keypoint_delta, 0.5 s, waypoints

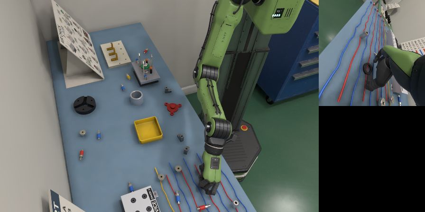R 166 912 417, -34 94 -3, 10 0 -99, 30, tips 16 16 107, 16 78 108, 6 43 75, -10 40 67. Base. Camera 927, 0 76 66, 100 -1 0

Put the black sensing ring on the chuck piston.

R500518500500499503502499494t500500500i500500500m500500500r501500500 B500500500
